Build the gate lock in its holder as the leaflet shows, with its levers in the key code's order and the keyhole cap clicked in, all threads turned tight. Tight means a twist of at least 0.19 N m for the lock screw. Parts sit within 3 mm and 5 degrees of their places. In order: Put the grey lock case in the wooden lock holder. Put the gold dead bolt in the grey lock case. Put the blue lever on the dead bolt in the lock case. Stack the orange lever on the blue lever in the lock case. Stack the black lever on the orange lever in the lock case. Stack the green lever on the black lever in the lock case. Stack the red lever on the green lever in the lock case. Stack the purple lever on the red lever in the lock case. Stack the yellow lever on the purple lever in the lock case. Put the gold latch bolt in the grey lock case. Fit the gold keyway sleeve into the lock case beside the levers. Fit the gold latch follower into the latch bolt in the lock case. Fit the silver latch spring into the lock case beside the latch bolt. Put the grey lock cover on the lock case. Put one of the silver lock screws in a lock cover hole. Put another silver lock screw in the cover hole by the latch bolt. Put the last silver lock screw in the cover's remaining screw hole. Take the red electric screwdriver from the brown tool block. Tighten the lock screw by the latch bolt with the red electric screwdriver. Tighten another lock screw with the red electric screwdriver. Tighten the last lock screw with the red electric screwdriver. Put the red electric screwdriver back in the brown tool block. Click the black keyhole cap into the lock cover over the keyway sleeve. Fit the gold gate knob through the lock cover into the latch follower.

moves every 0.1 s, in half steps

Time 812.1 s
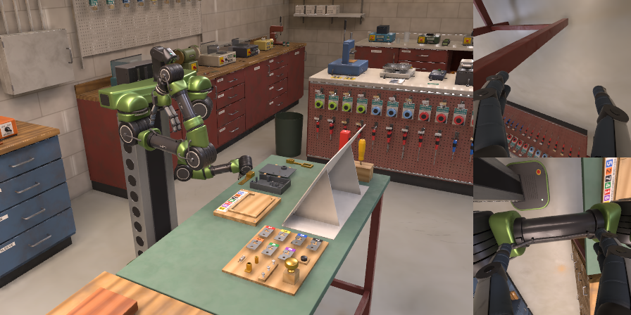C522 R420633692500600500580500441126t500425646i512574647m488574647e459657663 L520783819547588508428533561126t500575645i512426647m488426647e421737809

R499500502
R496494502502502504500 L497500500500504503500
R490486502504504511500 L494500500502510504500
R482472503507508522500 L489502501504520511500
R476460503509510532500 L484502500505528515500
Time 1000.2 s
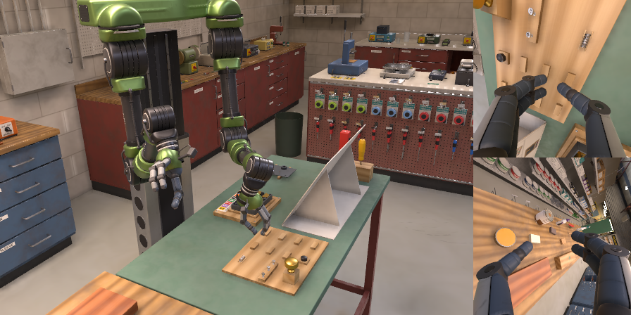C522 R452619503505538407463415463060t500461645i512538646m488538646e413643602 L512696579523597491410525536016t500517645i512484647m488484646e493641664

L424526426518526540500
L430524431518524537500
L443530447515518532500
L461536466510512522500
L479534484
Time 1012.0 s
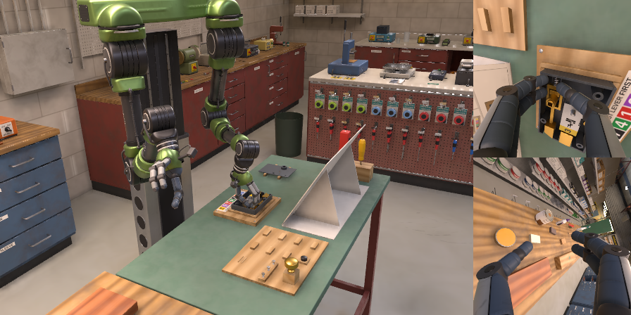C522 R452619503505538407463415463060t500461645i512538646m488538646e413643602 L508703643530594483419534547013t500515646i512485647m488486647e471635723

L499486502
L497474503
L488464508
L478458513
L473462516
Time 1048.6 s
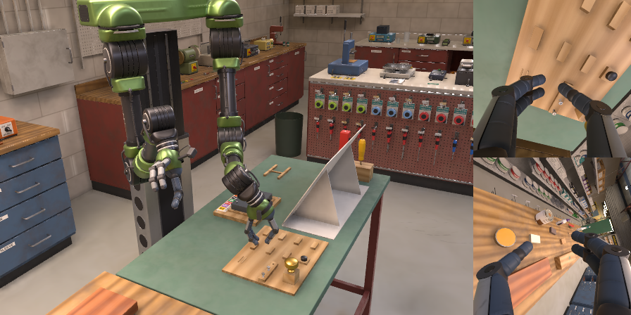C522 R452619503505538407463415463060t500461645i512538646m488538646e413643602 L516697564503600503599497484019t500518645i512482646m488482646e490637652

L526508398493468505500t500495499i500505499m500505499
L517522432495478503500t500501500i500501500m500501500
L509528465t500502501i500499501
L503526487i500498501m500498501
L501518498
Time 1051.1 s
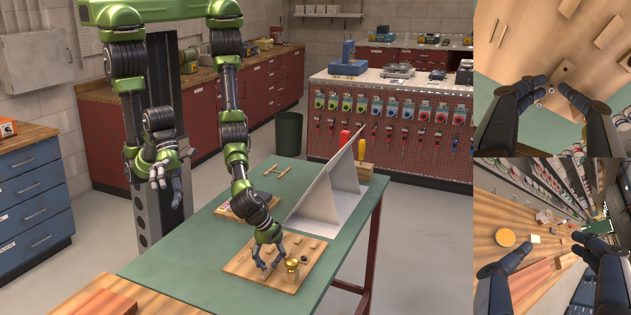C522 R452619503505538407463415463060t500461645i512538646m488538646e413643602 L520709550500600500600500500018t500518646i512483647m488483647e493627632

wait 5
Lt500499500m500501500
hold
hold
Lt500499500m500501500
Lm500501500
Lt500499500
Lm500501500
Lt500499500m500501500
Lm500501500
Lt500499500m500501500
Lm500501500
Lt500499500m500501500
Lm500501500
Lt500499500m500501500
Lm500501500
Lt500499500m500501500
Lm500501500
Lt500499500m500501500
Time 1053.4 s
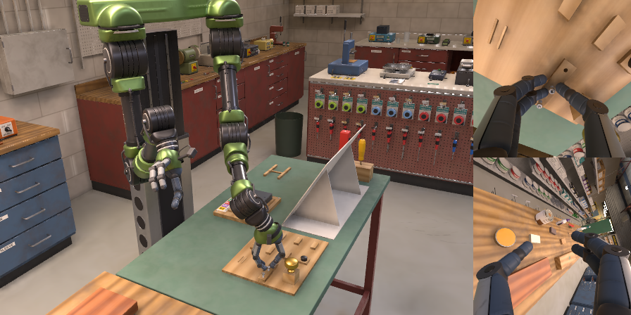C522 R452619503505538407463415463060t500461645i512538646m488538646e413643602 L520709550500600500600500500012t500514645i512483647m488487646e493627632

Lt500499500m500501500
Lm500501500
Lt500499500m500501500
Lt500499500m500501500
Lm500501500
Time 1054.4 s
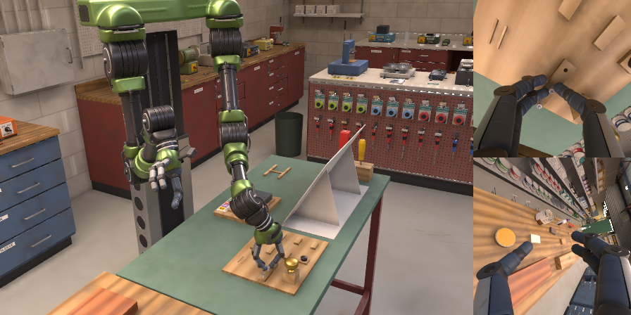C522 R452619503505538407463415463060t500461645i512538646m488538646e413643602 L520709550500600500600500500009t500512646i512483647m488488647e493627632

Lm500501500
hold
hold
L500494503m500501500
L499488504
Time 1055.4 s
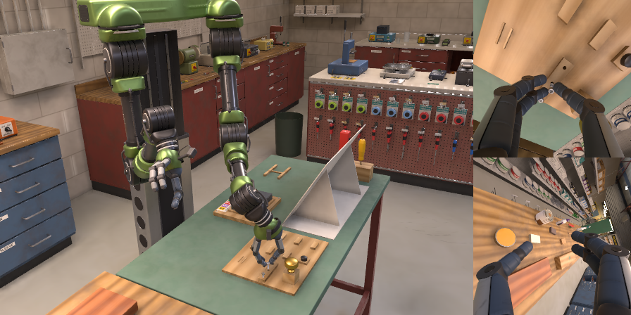C522 R452619503505538407463415463060t500461645i512538646m488538646e413643602 L520705550500600500600500500008t500510646i512483647m488487647e493628634

L501462523500498500500
L499466555502494501500
L499472589504490501500
L499476616506486502500
L500478630506484502500
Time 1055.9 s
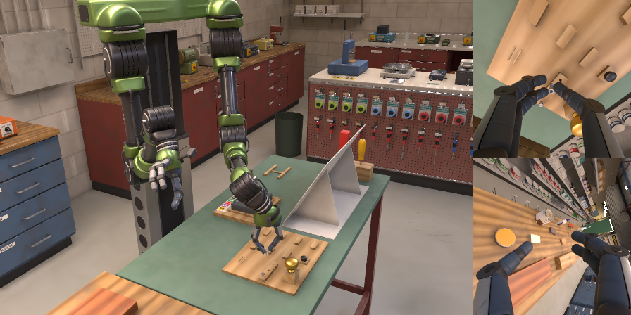C522 R452619502505538407463415463060t500461645i512538646m488538646e413643602 L520698562499600501600500504008t500510646i512483647m488487647e492635646

L499476638506482502500
L498476639506478500500
L498476639504476498500
L499476638503474497500
L501476639501472498500
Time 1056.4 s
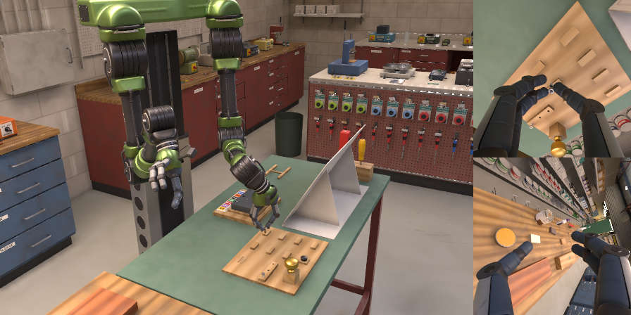C522 R452619503505538407463415463060t500461645i512538646m488538646e413643602 L519693589499600503598500519008t500510646i512483647m488487647e490642669

L502478640500470497500
L502480640500468497500
L502482640498466496500
L502486640498466496500
L504490641498466496500
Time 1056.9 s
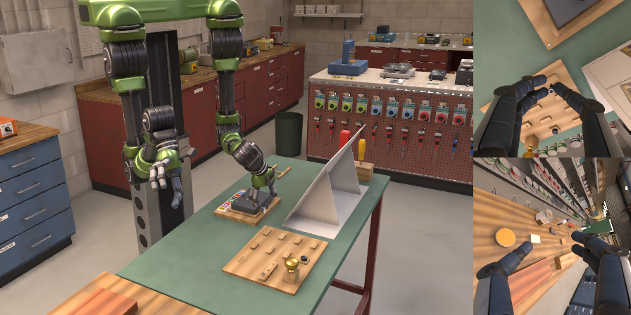C522 R452619503505538407463415463060t500461645i512538646m488538646e413643602 L520690617501600502591499541008t500510646i512483647m488487647e486643693

L505494640498466499500
L505498640498466499500
L506502638498468499500
L506506638499470502500
L507510634499470502500
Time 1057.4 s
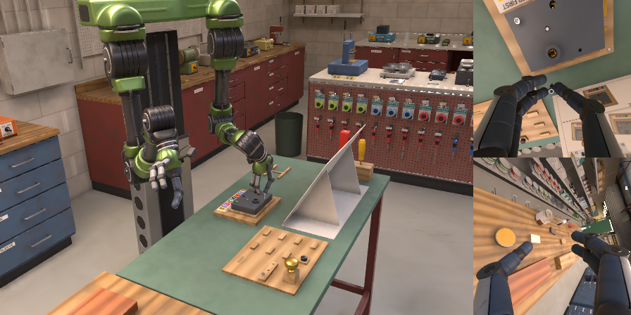C522 R452619503505538407463415463060t500461645i512538646m488538646e413643602 L521689643501600500581499559008t500510646i512483647m488487647e476638715

L505514624499472502500
L503524593500480500500
L501534557500488500500
L500534527
L501526511
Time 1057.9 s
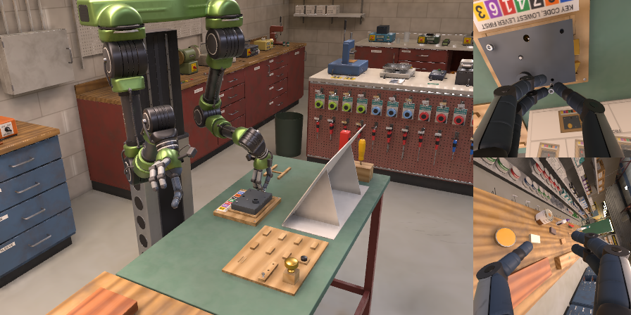C522 R452619503505538407463415463060t500461645i512538646m488538646e413643602 L522694663500600499571501571008t500510646i512483647m488487647e463633723

L499518504
L499512502
L499508502
hold
hold
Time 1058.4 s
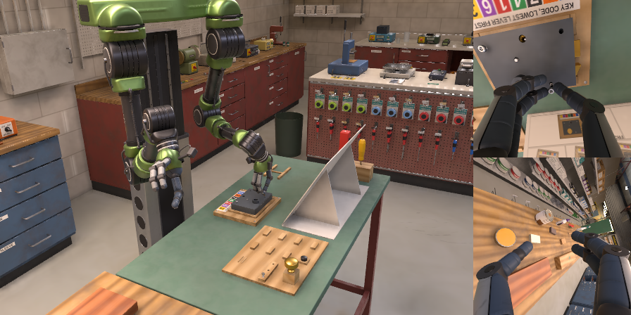C522 R452619503505538407463415463060t500461645i512538646m488538646e413643602 L522697663500600500571500571008t500510646i512483647m488487647e463633723

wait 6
L497500500
hold
hold
hold
L501502498
L503504497
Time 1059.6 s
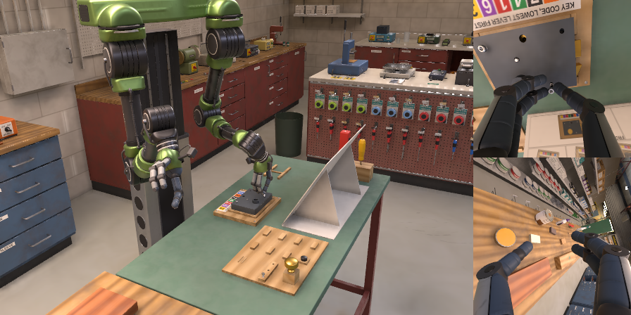C522 R452619503505538407463415463060t500461645i512538646m488538646e413643602 L522698663500600500571500571008t500510646i512483647m488487647e463633723

hold
hold
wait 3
L500502500
hold
hold
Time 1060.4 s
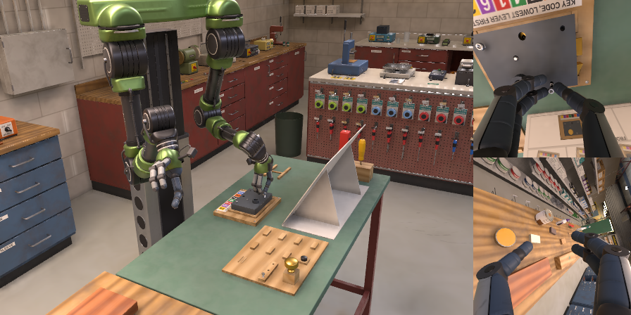C522 R452619503505538407463415463060t500461645i512538646m488538646e413643602 L523698663500600500571500571008t500510646i512483647m488487647e464633722

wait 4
L499502502
L499506502
L499510502
L500512500
L500514500
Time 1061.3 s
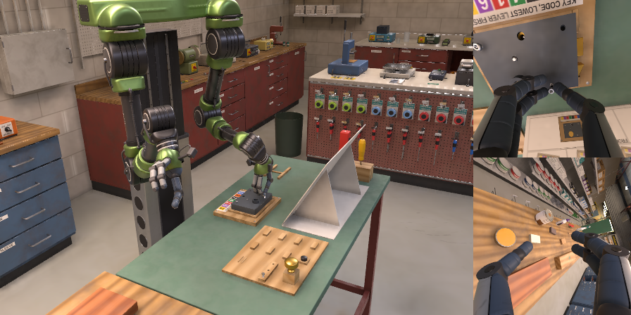C522 R452619503505538407463415463060t500461645i512538646m488538646e413643602 L523700663500600500571500571008t500510646i512483647m488487647e464633722

L499514502
L499510502
hold
hold
hold
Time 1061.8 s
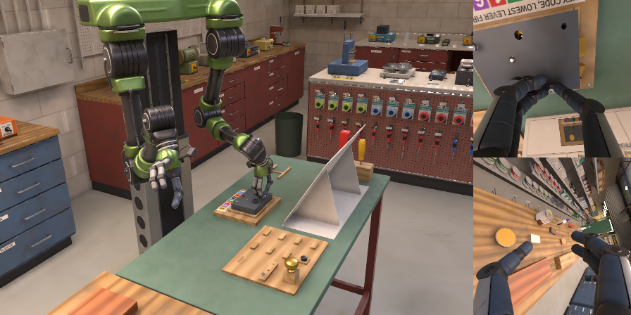C522 R452619503505538407463415463060t500461645i512538646m488538646e413643602 L523702663500600500571500571008t500510646i512483647m488487647e464633722

hold
Lt500501500m500499500
hold
hold
Lt500501500m500499500
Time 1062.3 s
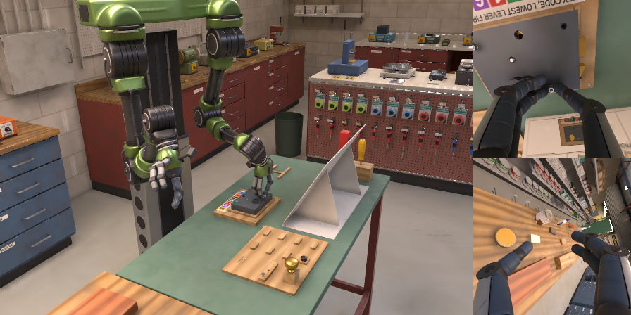C522 R452619503505538407463415463060t500461645i512538646m488538646e413643602 L523702663500600500571500571010t500512646i512483647m488487648e464633722

Lt500501500
hold
Lt500501500
Lm500499500
Lt500501500
Lt500501500m500499500
Lm500499500
Lt500501500m500499500
Lm500499500
Lt500501500m500499500
L499490502m500499500
L499474502t500501500m500499500
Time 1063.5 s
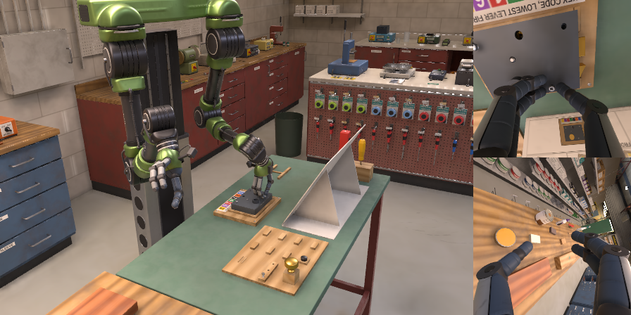C522 R452619503505538407463415463060t500461645i512538646m488538646e413643602 L523701663500600500571500571014t500515646i512483647m488484648e464633722

L499458502m500499500
L499450502
L499456502
hold
hold
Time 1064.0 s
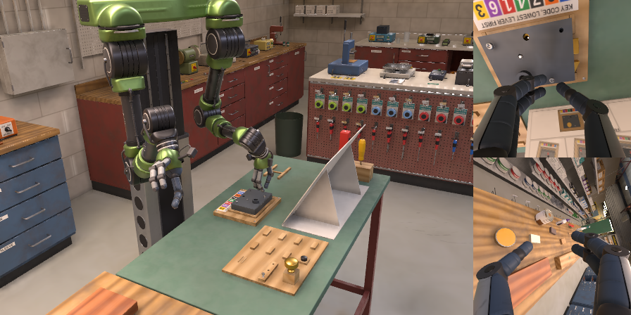C522 R452619503505538407463415463060t500461645i512538646m488538646e413643602 L523693663500600499571500571015t500515646i512483647m488483648e464633723

hold
hold
Lt500504500i500499500m500499499
Lt500513500i500490500m500490499
Lt500520499i500486500m500487499
Lt500525499i500478500m500480500
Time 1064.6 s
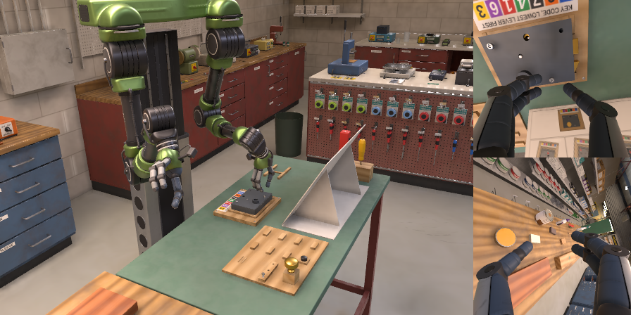C522 R452619503505538407463415463060t500461645i512538646m488538646e413643602 L523693663500600500571500571039t500530646i512473647m488474647e464633723

Lt500522500i500473500m500474500
Lt500526500i500472500m500476501
Lt500526500i500470499m500468499
Lt500526499i500474499m500472499
Lt500517499
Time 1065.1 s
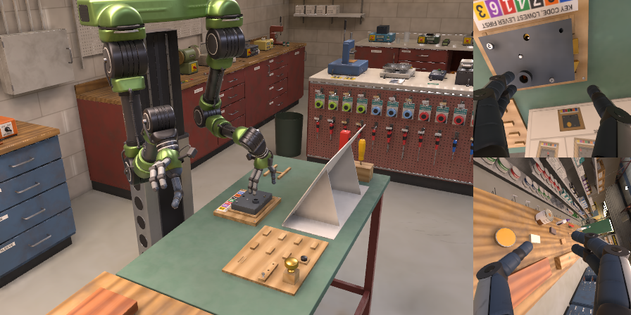C522 R452619503505538407463415463060t500461645i512538646m488538646e413643602 L523693663500600500571500571121t500569646i512431647m488431647e464633723

Lm500491499
Lt500503500
L500498497t500496500i500505500m500505500
L502498483500506500500t500488500i500513500m500512500
L503496460500514500500t500488500i500512500m500512500
L507496429500524497500t500489500i500511500m500511500
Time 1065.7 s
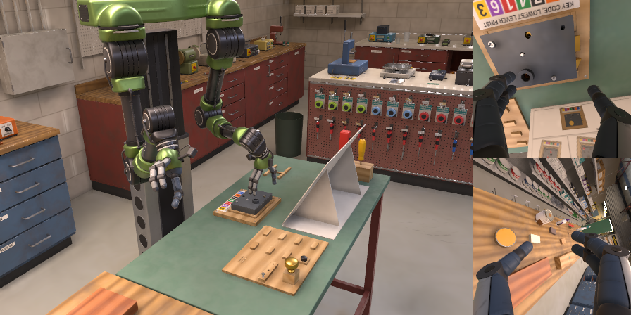C522 R452619503505538407463415463060t500461645i512538646m488538646e413643602 L523693660500600500573500569110t500564646i512438647m488437647e466634722

L509494399500534497500t500489500i500511500m500511500
L507494376498540496500t500489500i500512500m500511500
L504496365498544496500t500489500i500512500m500511500
L494500362501544496500t500489500i500512500m500511500
L484504361501544496500t500489500i500512500m500511500
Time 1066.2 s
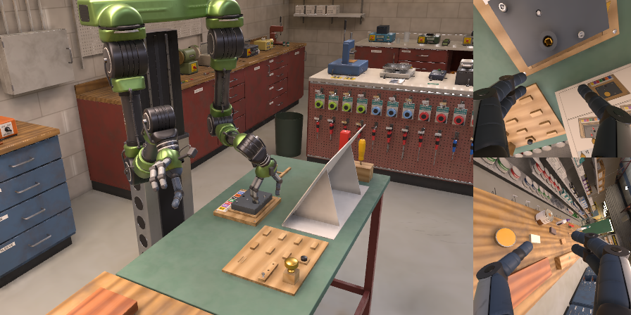C522 R452619503505538407463415463060t500461645i512538646m488538646e413643602 L524692636502600500588498547078t500548646i512454647m488453647e479640710

L475508361501544496500t500489500i500512500m500512500
L470512362501542496500t500489500i500512500m500512500
L467514362503542497500t500488500i500512500m500512500
L467516362503542497500t500488500i500512500m500512500
L471514363503542500500t500487500i500512500m500512500
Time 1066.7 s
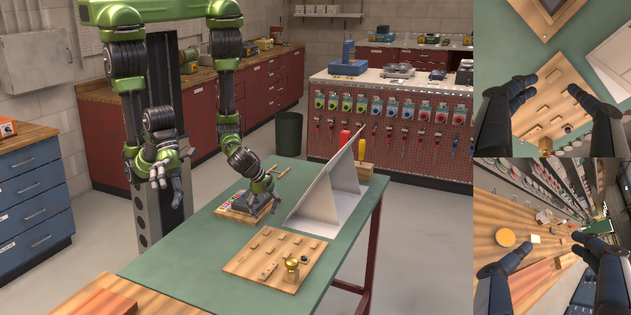C522 R452619503505538407463415463060t500461645i512538646m488538646e413643602 L519695608506600501598494518043t500531646i512472647m488470647e487644689

L475512361502542501500t500487500i500511500m500513500
L479508360500542503500t500496499i500503499m500503499
L482506359500542503500t500497500i500503500m500503500
L489502360499544504500t500497499i500502499m500502499
L494500362499544504500t500493498i500505499m500505499
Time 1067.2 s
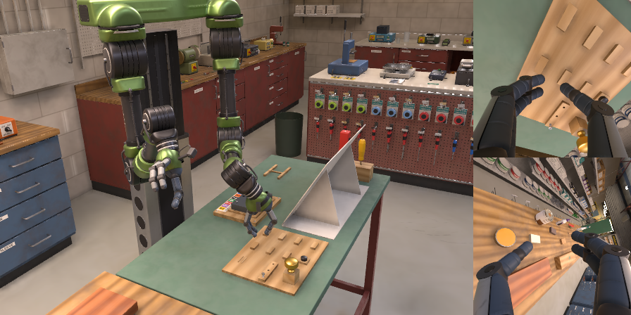C522 R452619503505538407463415463060t500461645i512538646m488538646e413643602 L515697579505600502599496488023t500520645i512481646m488480647e489642666

L498498360499544504500t500499500i500501500m500501500
L501496360498544506500t500497500i500502500m500502500
L504494362498544506500t500501501i500500501
L504496371498542506500t500498500i500502500
L505510400497532503500t500501500i500500501
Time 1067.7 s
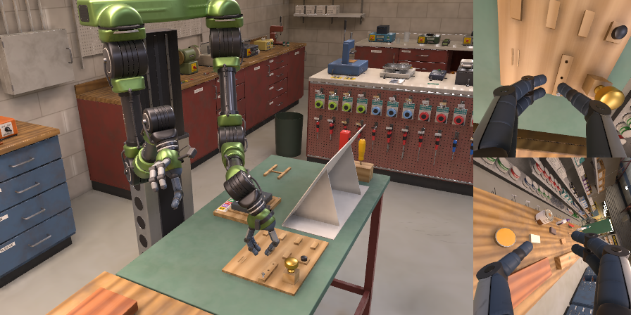C522 R452619503505538407463415463060t500461645i512538646m488538646e413643602 L515697550501600501591499458017t500517645i512483646m488483646e491633642

L504524435497522503500
L502528470i500499500
L502524491
L502516501
L500512503
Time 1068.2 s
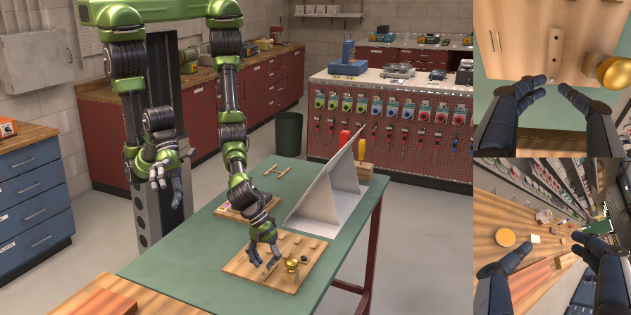C522 R452619503505538407463415463060t500461645i512538646m488538646e413643602 L515702541500600501586500450018t500518645i512483647m488483646e492628634

L500508503
hold
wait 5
L502498504
hold
hold
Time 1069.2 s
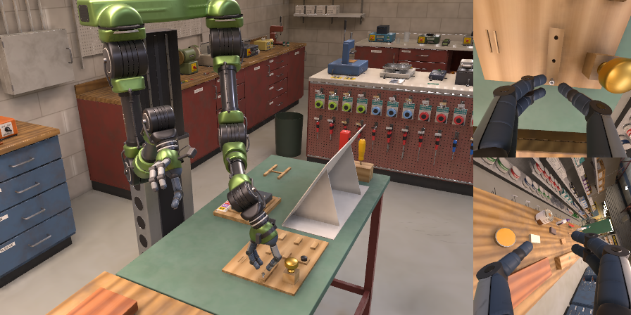C522 R452619503505538407463415463060t500461645i512538646m488538646e413643602 L516703541500600500587500450018t500518645i512483647m488483646e492628634

hold
L500510506
L500522506
L500532506
L500532506
L500524503
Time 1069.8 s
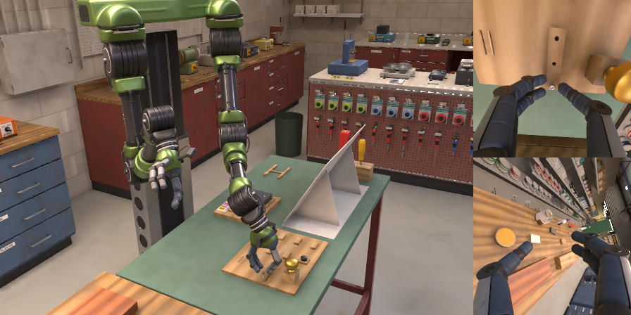C522 R452619503505538407463415463060t500461645i512538646m488538646e413643602 L516707542500600500587500450018t500518645i512483647m488483646e492628633

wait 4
Lt500499500m500501500
hold
hold
Lt500499500m500501500
Lm500501500
Lt500499500
Lm500501500
Lt500499500m500501500
hold
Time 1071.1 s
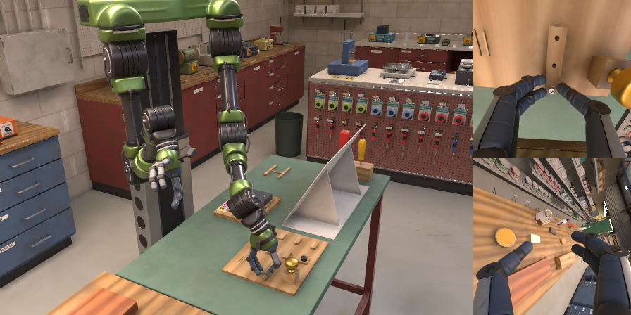C522 R452619503505538407463415463060t500461645i512538646m488538646e413643602 L516709542500600500587500450015t500516645i512483647m488485646e492627633

Lt500499500m500501500
Lm500501500
Lt500499500m500501500
Lm500501500
Lt500499500m500501500
Lm500501500
Lt500499500m500501500
Lm500501500
Lt500499500m500501500
Lm500501500
Lt500499500m500501500
Lt500499500m500501500
Lm500501500
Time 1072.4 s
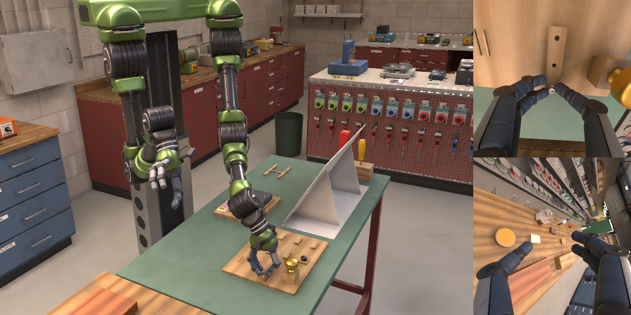C522 R452619503505538407463415463060t500461645i512538646m488538646e413643602 L516709542500600500587500450010t500513645i512483647m488488646e492627633

Lt500499500m500501500
hold
Lt500499500m500501500
hold
Lt500499500
hold
hold
Lt500499500
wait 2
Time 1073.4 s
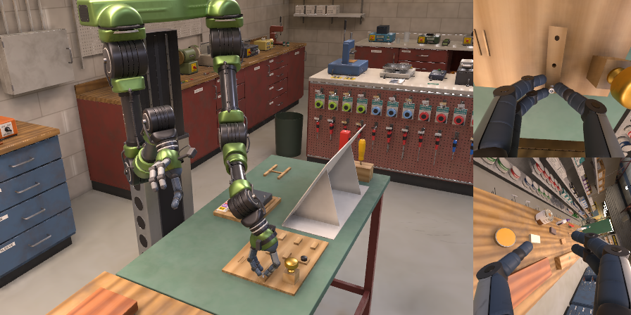C522 R452619503505538407463415463060t500461645i512538646m488538646e413643602 L516709542500600500587500450009t500512645i512483647m488488646e492627633

hold
Lt500499500
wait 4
L500494503
L500488503
L500480503
L500474503
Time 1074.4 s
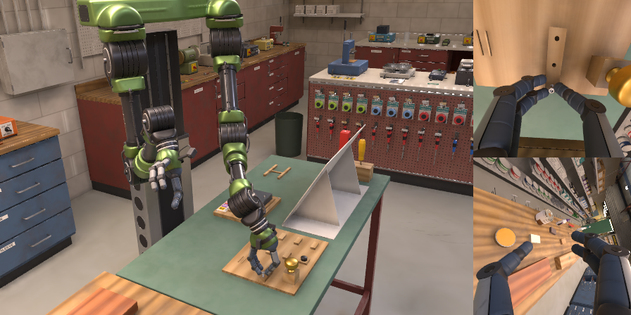C522 R452619503505538407463415463060t500461645i512538646m488538646e413643602 L516708542500600500587500450009t500511645i512483647m488488646e492627633

L500472503
L500468506
L501466511
L500464524500496500500
L498468557499490502500
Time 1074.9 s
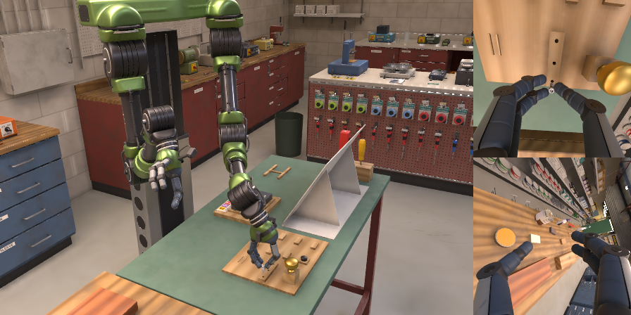C522 R452619503505538407463415463060t500461645i512538646m488538646e413643602 L516702543500600500587500450009t500511645i512483647m488488646e492630637

L496474590499484502500
L495480621499482502500
L495480636499480502500
L495480642499478502500
L495480642500478500500
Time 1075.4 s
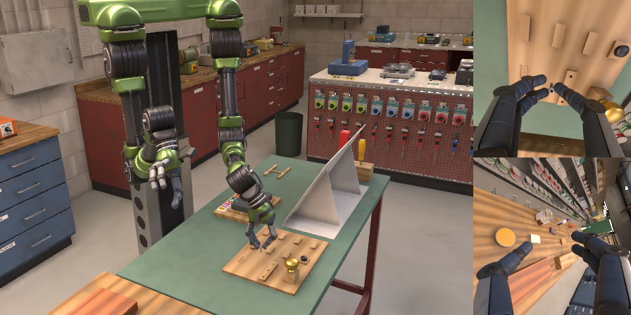C522 R452619503505538407463415463060t500461645i512538646m488538646e413643602 L515697565499600498592500461009t500511645i512483647m488488646e490640659

L495482642500480500500
L495482642500480500500
L495482642500482500500
L495480642501482498500
L494480644503482500500
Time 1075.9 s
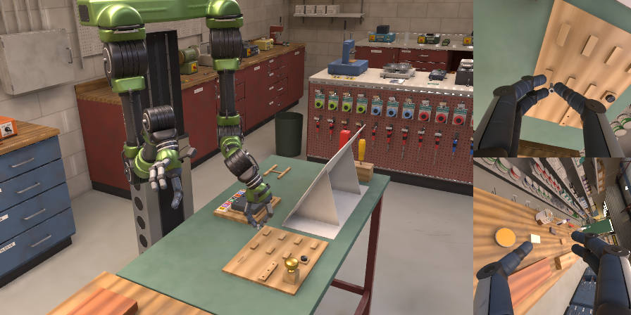C522 R452619503505538407463415463060t500461645i512538646m488538646e413643602 L514693593500600497597500474009t500511645i512483647m488488646e487644685

L494482644503482500500
L495484642503482500500
L495484642501482498500
L494486641501482498500
L492488642501480498500
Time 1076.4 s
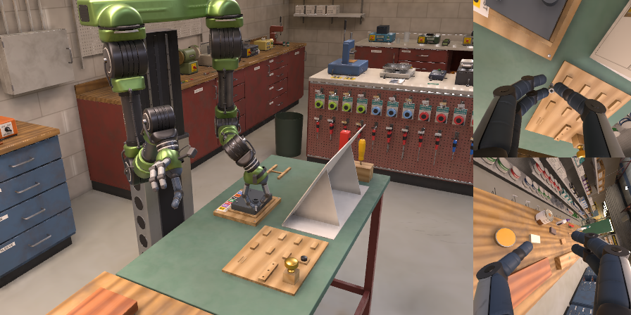C522 R452619503505538407463415463060t500461645i512538646m488538646e413643602 L513690622500600498599499487009t500511645i512483647m488488646e484640711

L492490642503480500500
L491492641502478501500
L491494641502476501500
L491498641502474501500
L489502640503472500500
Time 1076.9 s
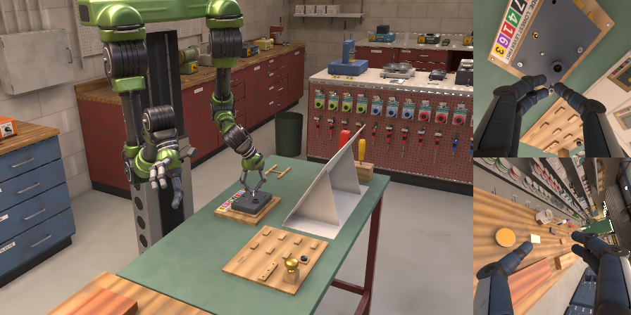C522 R452619503505538407463415463060t500461645i512538646m488538646e413643602 L512689648500600498600500501009t500511645i512483647m488488646e478629736

L489506640503470500500
L488510638503470500500
L489514628502470501500
L489526597500476500500
L491536562
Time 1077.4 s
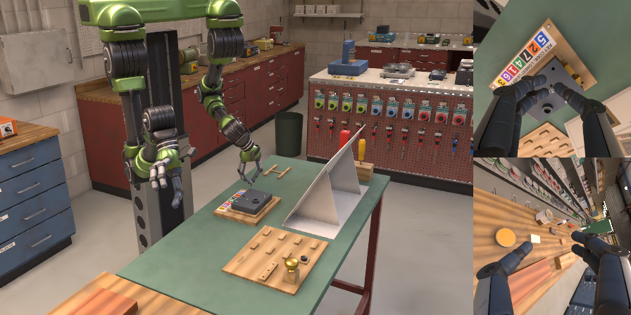C522 R452619503505537407463415464060t500461645i512538646m488538646e413643602 L509691677500600500597501523009t500511645i512483647m488488646e462613751

L495534530
L499526513
L502518504
L502514501
hold
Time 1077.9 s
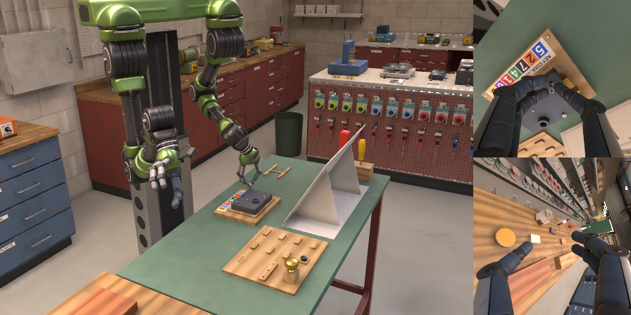C522 R452619503505538407463415463060t500461645i512538646m488538646e413643602 L509697681500600499597500526009t500511645i512483647m488488646e457612750

hold
L497500500500498500500
L498500499
hold
L500500500
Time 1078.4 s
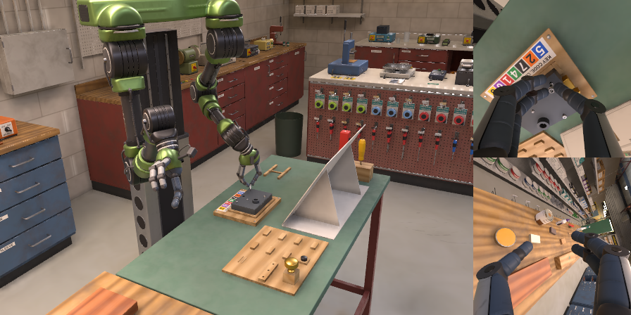C522 R452619503505537407463415463060t500461645i512538646m488538646e413643602 L509697681500600499596500526009t500511645i512483647m488488646e458612750

hold
hold
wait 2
L498500499
hold
hold
